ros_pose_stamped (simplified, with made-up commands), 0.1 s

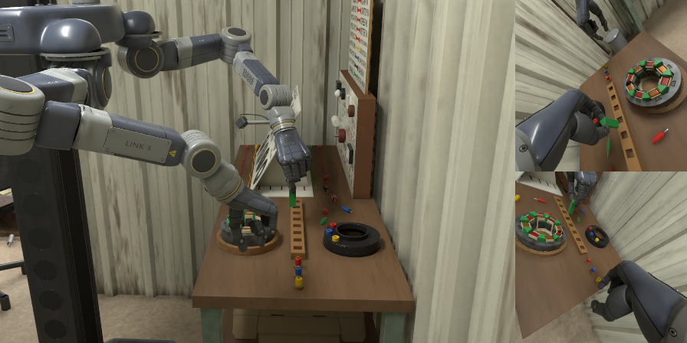R 416 -276 119, 0 0 -100, 82 58 0, 13, tips 15 27 124, 15 67 126, 6 43 74, -10 40 66, -21 39 60. L 493 40 116, 17 4 -98, -21 98 1, 3, tips 15 -34 124, 16 -60 125, 7 -44 64, -10 -41 57, -21 -41 52. Base. Camera 489 -1177 583, -6 94 -33, 100 6 -1
right_pose: {position: {x: 0.4157, y: -0.2763, z: 0.1189}, orientation: {x: -0.459, y: -0.889, z: -0.001, w: 0.000}}
right_gripper: {position: 0.0134}
right_thumb: {thumb_x: 0.0154, thumb_y: 0.0268, thumb_z: 0.1240}
right_index: {index_x: 0.0152, index_y: 0.0668, index_z: 0.1255}
right_middle: {middle_x: 0.0062, middle_y: 0.0435, middle_z: 0.0738}
right_ring: {ring_x: -0.0101, ring_y: 0.0399, ring_z: 0.0660}
right_little: {little_x: -0.0211, little_y: 0.0393, little_z: 0.0597}
left_pose: {position: {x: 0.4926, y: 0.0402, z: 0.1161}, orientation: {x: -0.105, y: 0.990, z: 0.013, w: 0.089}}
left_gripper: {position: 0.0028}
left_thumb: {thumb_x: 0.0148, thumb_y: -0.0343, thumb_z: 0.1243}
left_index: {index_x: 0.0157, index_y: -0.0599, index_z: 0.1253}
left_middle: {middle_x: 0.0066, middle_y: -0.0443, middle_z: 0.0640}
left_ring: {ring_x: -0.0095, ring_y: -0.0407, ring_z: 0.0573}
left_little: {little_x: -0.0214, little_y: -0.0406, little_z: 0.0518}
base: {forward: 0.0000, left: 0.0000, turn_left: 0.000}

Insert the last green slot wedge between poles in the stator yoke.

right_pose: {position: {x: 0.4159, y: -0.2767, z: 0.1187}, orientation: {x: -0.459, y: -0.889, z: 0.000, w: 0.000}}
right_gripper: {position: 0.0126}
right_thumb: {thumb_x: 0.0152, thumb_y: 0.0269, thumb_z: 0.1240}
right_index: {index_x: 0.0149, index_y: 0.0669, index_z: 0.1254}
right_middle: {middle_x: 0.0061, middle_y: 0.0429, middle_z: 0.0731}
right_ring: {ring_x: -0.0102, ring_y: 0.0397, ring_z: 0.0660}
right_little: {little_x: -0.0207, little_y: 0.0394, little_z: 0.0598}
left_pose: {position: {x: 0.4811, y: 0.0237, z: 0.1234}, orientation: {x: -0.189, y: 0.978, z: 0.020, w: 0.085}}
left_gripper: {position: 0.0000}
left_thumb: {thumb_x: 0.0156, thumb_y: -0.0425, thumb_z: 0.1221}
left_index: {index_x: 0.0164, index_y: -0.0528, index_z: 0.1230}
left_middle: {middle_x: 0.0066, middle_y: -0.0453, middle_z: 0.0632}
left_ring: {ring_x: -0.0105, ring_y: -0.0416, ring_z: 0.0565}
left_little: {little_x: -0.0211, little_y: -0.0406, little_z: 0.0517}
base: {forward: 0.0000, left: -0.0001, turn_left: 0.000}
